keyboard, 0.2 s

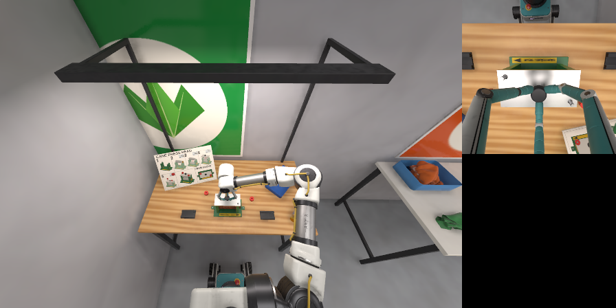R -26 943 441, 0 100 0, -86 0 51, 23, tips 0 -18 198, 15 9 199, -16 10 198. Base. Camera 1114, 0 76 66, 100 0 0

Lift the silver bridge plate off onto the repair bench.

> r5 x15
